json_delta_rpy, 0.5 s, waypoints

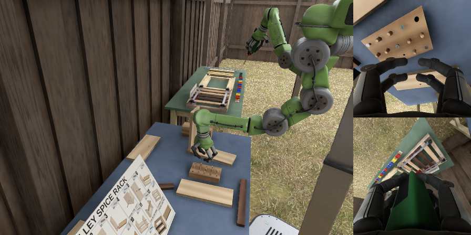R 590 -433 518, 44 -19 -88, 33 94 -4, 18, tips 19 -16 145, 18 18 145, -18 18 145, -18 -18 145. L 419 283 73, 0 -20 -98, 100 0 0, 18, tips 19 18 130, 18 -16 130, -18 -17 130, -18 16 130. Base. Camera -143 1146 790, 60 -67 -43, -74 -67 3

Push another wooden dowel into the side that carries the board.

{"right": {"position": {"x": 0.3, "y": 0.1, "z": 0.7}, "rotation": {"roll": 0.0, "pitch": 0.1, "yaw": 0.0}, "grip": 0.02, "thumb": {"thumb_x": -1.3, "thumb_y": 29.2, "thumb_z": -16.4}, "index": {"index_x": 0.0, "index_y": -41.4, "index_z": -26.1}, "middle": {"middle_x": 0.0, "middle_y": -41.7, "middle_z": -26.9}, "ring": {"ring_x": 4.0, "ring_y": 40.8, "ring_z": -24.7}}, "left": {"position": {"x": 0.7, "y": 0.2, "z": -9.5}, "rotation": {"roll": -0.3, "pitch": -0.3, "yaw": 0.1}, "thumb": {"thumb_x": -0.4, "thumb_y": -1.1, "thumb_z": 0.0}, "index": {"index_x": 0.0, "index_y": -0.7, "index_z": 0.3}, "middle": {"middle_x": 0.0, "middle_y": -0.7, "middle_z": 0.3}, "ring": {"ring_x": 0.0, "ring_y": 0.7, "ring_z": 0.3}}, "base": {"forward": 0.1, "left": 0.1, "turn_left": 0.0}}
